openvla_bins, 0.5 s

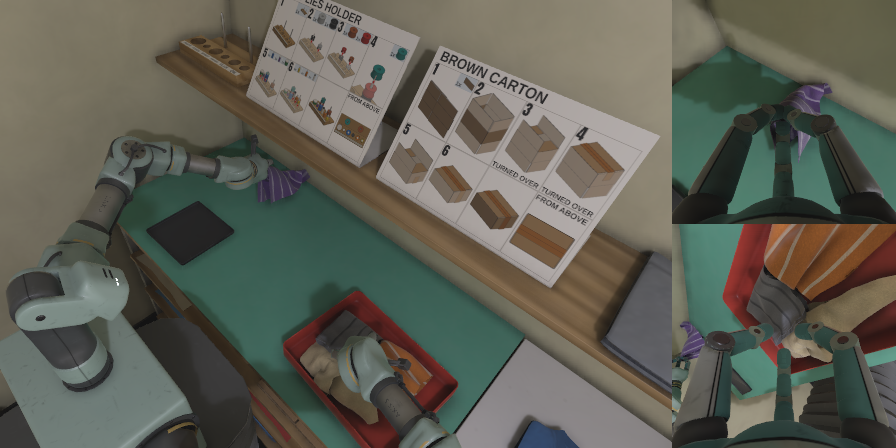R 49 300 989, 0 22 97, -59 79 -18, 29, tips 0 -23 146, 19 12 147, -20 11 146. L -238 -194 1425, 15 -22 96, 91 -34 -22, 0, tips 0 5 148, 6 -3 148, -8 -6 148. Base. Camera 1043, 6 -70 -71

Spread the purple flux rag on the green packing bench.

128 128 128 128 128 128 52 128 128 128 128 128 128 128 128 128 116 147 69 116 145 153 77 128 128 128 128 128 128 128 128 128 128 128 128
